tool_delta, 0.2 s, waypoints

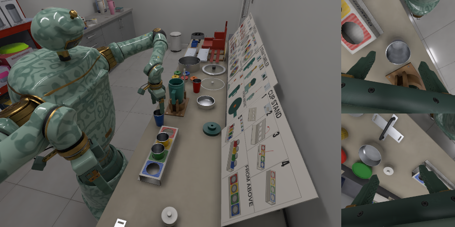R -215 447 263, 21 98 -6, -58 17 80, 82. L -95 568 744, 0 100 1, -48 0 88, 88. Base. Camera 698, -3 64 77, 100 5 0

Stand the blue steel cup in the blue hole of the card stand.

R500500500500500500500 L501499529
